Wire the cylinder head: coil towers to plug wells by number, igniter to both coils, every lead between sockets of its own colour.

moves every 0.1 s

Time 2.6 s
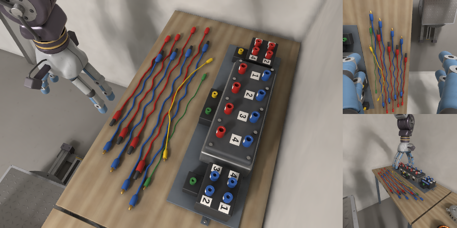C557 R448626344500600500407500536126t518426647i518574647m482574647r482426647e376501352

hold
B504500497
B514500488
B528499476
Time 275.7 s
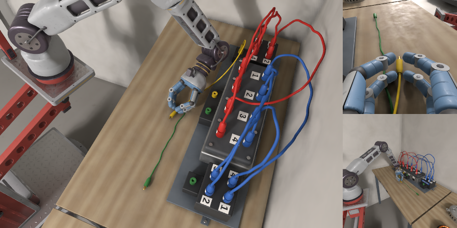C557 R507707387443547433424501565011t518486646i518513646m482514646r482486646e479607433

R500497500m500501501
R500491500
R500486500
R500485500
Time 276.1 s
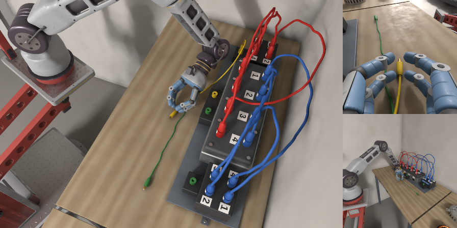C557 R507704387443547433424501565013t518485646i518514646m482515647r482485646e478605433

R500489500
R500494500
hold
hold
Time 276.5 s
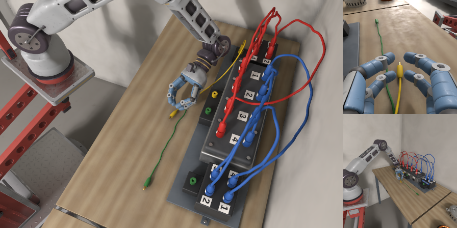C557 R507701387443547433424501565013t518485646i518514646m482515647r482485646e477603433

R500505500
R500510500
R500513500
R500512500
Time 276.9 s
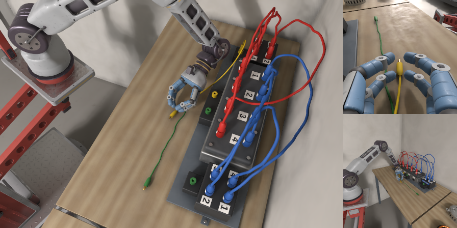C557 R507705387443547433424500565013t518485646i518514646m482515647r482485646e478605433

R500510500
R500507500
hold
hold
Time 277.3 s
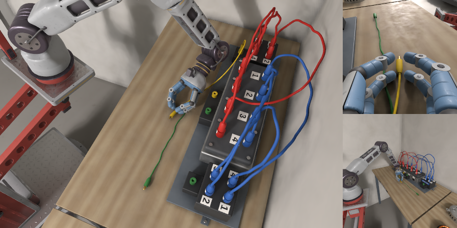C557 R507707387443547433424501565013t518485646i518514646m482515647r482485646e479607433

hold
Rt500491500i500510500m500482491r500519491
Rm500480491r500520491
Rm500481490r500519490
Rt500497500m500481489r500519489
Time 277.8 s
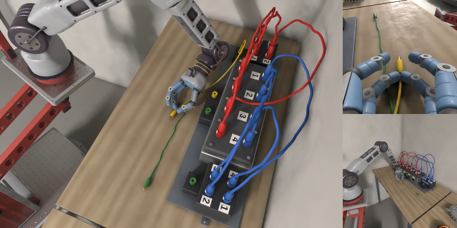C557 R507707387443547433424501565030t518477647i518523646m482507643r482493643e479607433

hold
hold
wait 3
R500496500
R500492500500501499500
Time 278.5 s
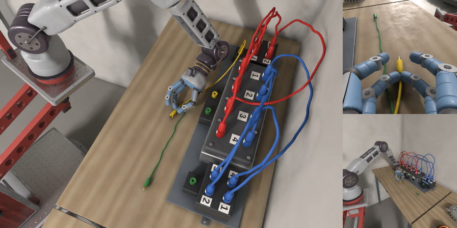C557 R507706387443547433424501565032t518475647i518524646m482507643r482493643e479606433

R499487499501501493500
R497484499502501487500
R495481499503502482500
R496482500503503481500
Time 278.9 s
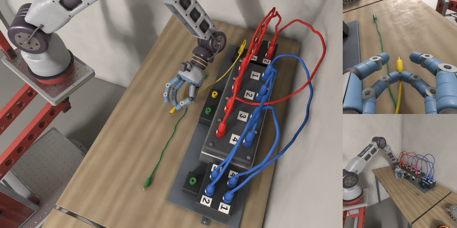C557 R506700387451558435427513567032t518475647i518524646m482507643r482493643e472596432

R497482500503503480500
R499483501504504480500
R501483503504505480500
R504486505504506480500
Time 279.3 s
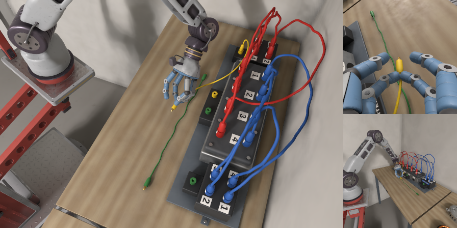C557 R506694388466572440437530572032t518475647i518524646m482507643r482493643e461583431

R507488506504506480500
R508489506505507481500
R508490507505507482500
R509490508505508482500
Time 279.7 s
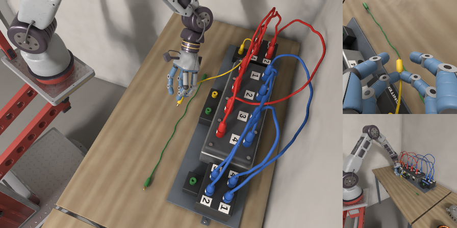C557 R510690391481582447454541579032t518475647i518524646m482507643r482493643e452575431

R510491508505509482500
R510491508506509482500
R510492508506510482500
R511492508506510483500
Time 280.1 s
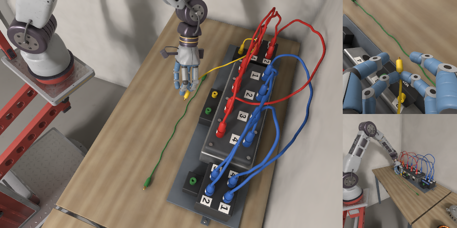C557 R515687394496589454477544587032t518475647i518524646m482507643r482493643e445570431

R512494508506511484500
R512493508507511484500
R513494508507511484500
R513493507508512485500
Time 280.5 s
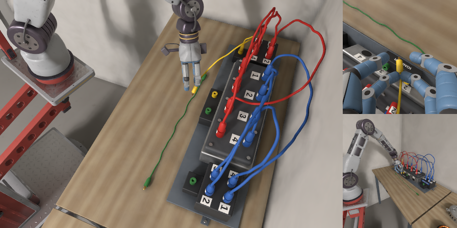C557 R520684397510592461500539592032t518475647i518524646m482507643r482493643e441567430

R515495506508512486500
R516495505509513486500
R517497505509513486500
R517497503509513487500
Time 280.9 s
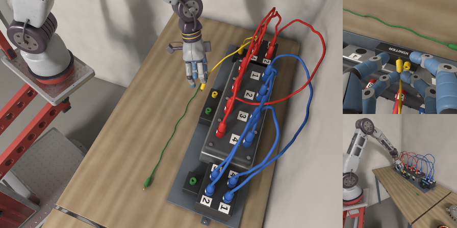C557 R527682399522592469524526594032t518475647i518524646m482507643r482493643e439566430

R517498501510513488500
R517500499510514488500
R517502498510514489500
R516503497510512490500
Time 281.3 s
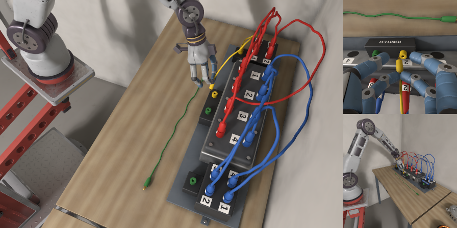C557 R534682399531592476545509589032t518475647i518524646m482507643r482493643e440567428

R512502496508509493500
R507501497505506495500
R504501499
R501501500501501499500
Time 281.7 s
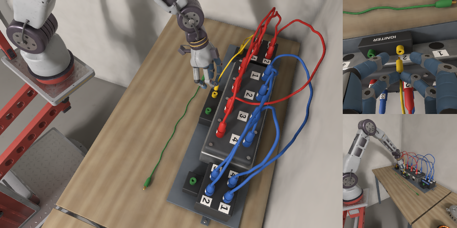C557 R537683398535591479551500586032t518475647i518524646m482507643r482493643e441568426

hold
hold
hold
R499502500500500499500
R499504501501500498500
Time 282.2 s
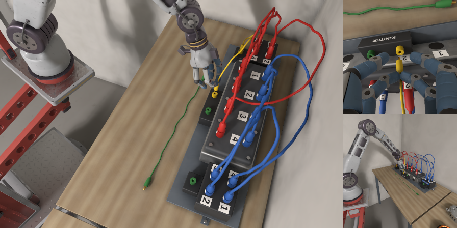C557 R537684398536591479552499586032t518475647i518524646m482507643r482493643e441568426

R499506501501500497500
R500508501501500498500
R500509501
R500509500
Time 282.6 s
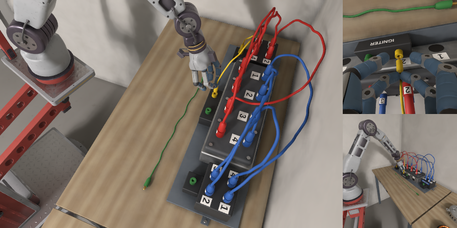C557 R537687398538590480552497586032t518475647i518524646m482507643r482493643e442568425

R500509500
R500510500
R500510500
R500510500
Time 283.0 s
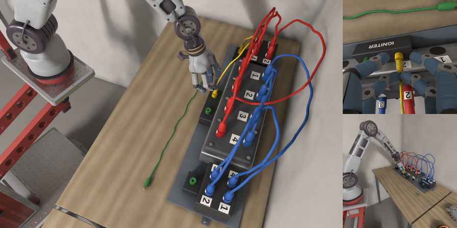C557 R537690398538590480551497586032t518475647i518524646m482507643r482493643e444569425

R500510500
R500510500
R499509500
R499508500
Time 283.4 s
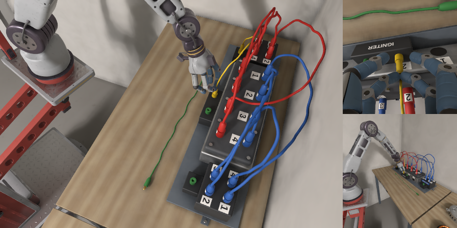C557 R537691398539590480551497586032t518475647i518524646m482507643r482492642e444570425

R499505500
R499501500
R500499500
R500497500
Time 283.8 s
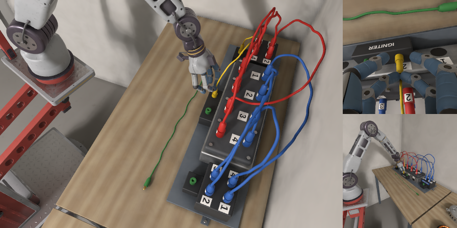C557 R537690398538590480551497586032t518475647i518524646m482507643r482493642e444570425

hold
hold
hold
Rt500503500i500497500m500508504r500492504
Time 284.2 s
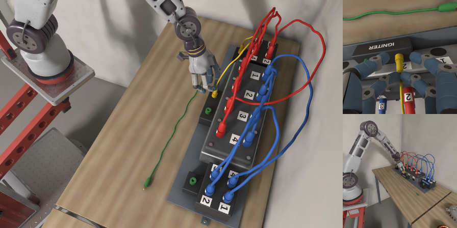C557 R537690398538590480552497586032t518475647i518524646m482507643r482493642e444569425

Rt500505500i500496500
R499498501t500502500i500498500m500504503r500495503
R498499501t500502500i500498500m500509501r500491502
R494499503
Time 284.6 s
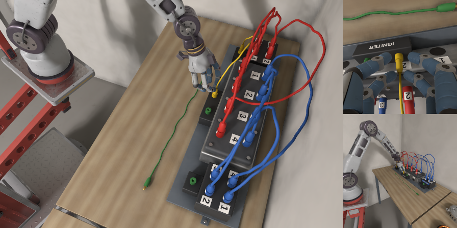C557 R537689399538590480551497586025t518479647i518521646m482516646r482484646e443569425

R489499506
R483496509503502501500
R479493512508506502500
R477491514512509503500
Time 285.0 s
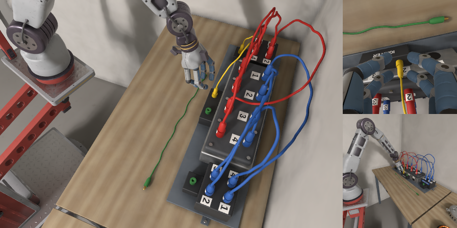C557 R530687403536592484556492582024t518480647i518520646m482520646r482480647e439566426

R477491515514511504500
R477491514516512505500
R478490513517512505500
R479490513517512505500
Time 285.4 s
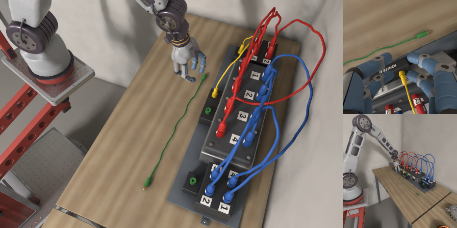C557 R521684409530596499569479569024t518480647i518520646m482520646r482480647e432562426

R479490513517512505500
R479491513516512505500
R479490513516512504500
R480489514516512504500
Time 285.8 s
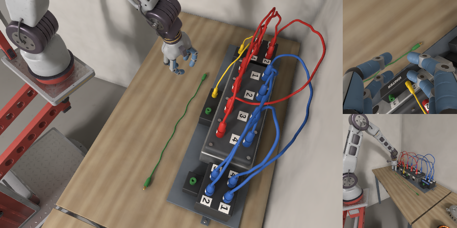C557 R512680415526595516581469550024t518480647i518520646m482520646r482480647e426560426

R481488515517512505500
R486488518517512505500
R492487519517512505500
R501488520516512505500
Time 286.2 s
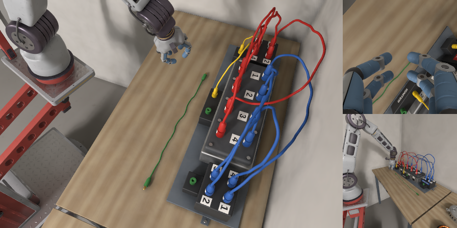C557 R508674423525591534590465527024t518480647i518520646m482520646r482480647e421558425

R512491518516512505500
R519499513516512505500
R522508507517513504500
R521515502517513504500
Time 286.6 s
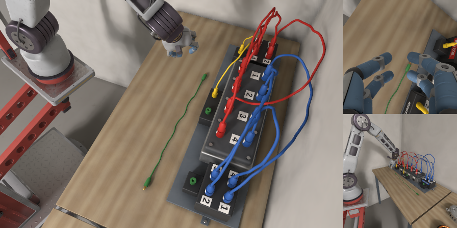C557 R515674428528583549594467503024t518480647i518520646m482520646r482480647e427561423

R520519499517512504500
R519521497516512504500
R518522495516512504500
R516523495516513504500
